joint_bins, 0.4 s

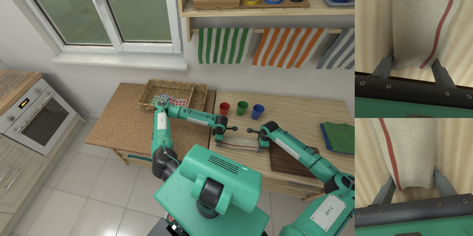R joints 84 17 -99 86 85 -79 -50, 608 -18 13, 1 0 -100, 87 49 0, 73. L joints 69 50 -84 119 73 -87 8, 481 207 12, 0 -1 -100, -87 -49 0, 72. Torso joints 539. Base. Camera -31 -30 1038, 37 46 -80, 67 -74 -11

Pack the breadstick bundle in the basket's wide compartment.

128 128 128 128 128 128 128 163 128 127 128 128 128 128 128 166 128 128 128 128
